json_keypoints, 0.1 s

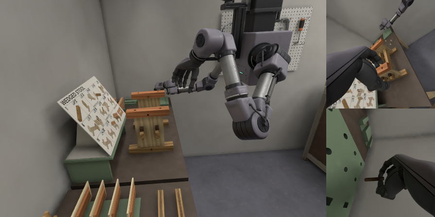R 529 -669 897, 5 -78 -63, 96 -13 24, 0, tips 15 35 108, 22 54 110, 5 45 63, -12 43 56, -28 40 51. L 411 234 1193, 25 3 -97, -24 97 -3, 57, tips 15 -11 124, 24 -82 126, 5 -82 126, -14 -83 121, -36 -83 109. Base. Camera 533 952 1416, -2 -91 -40, -100 5 -5
{"right": {"points": [521.9, -576.1, 972.4, 518.9, -667.9, 894.5, 538.1, -670.5, 899.4], "thumb": [15.0, 35.2, 108.1], "index": [21.5, 54.4, 109.7], "middle": [5.0, 45.1, 62.5], "ring": [-11.8, 42.8, 56.0], "little": [-27.7, 40.0, 50.8]}, "left": {"points": [381.0, 231.1, 1309.2, 401.6, 271.5, 1191.7, 419.7, 197.0, 1194.2], "thumb": [15.2, -10.8, 124.2], "index": [23.7, -82.5, 125.7], "middle": [5.0, -82.5, 125.6], "ring": [-14.0, -82.5, 121.5], "little": [-35.6, -82.8, 109.1]}, "base": [0.0, 0.0, 0.000]}

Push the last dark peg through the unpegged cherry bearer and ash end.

{"right": {"points": [521.9, -576.0, 972.3, 518.8, -667.8, 894.5, 538.3, -670.5, 899.4], "thumb": [16.3, 39.5, 106.5], "index": [21.5, 49.8, 106.6], "middle": [5.0, 44.3, 63.1], "ring": [-11.6, 42.0, 55.6], "little": [-27.5, 40.1, 50.7]}, "left": {"points": [380.9, 231.0, 1309.2, 401.6, 271.5, 1191.7, 419.7, 196.8, 1194.3], "thumb": [15.3, -10.8, 124.3], "index": [24.0, -82.7, 125.7], "ring": [-14.0, -82.4, 121.5], "little": [-35.2, -82.0, 109.3]}, "base": [-2.3, 5.9, 0.000]}
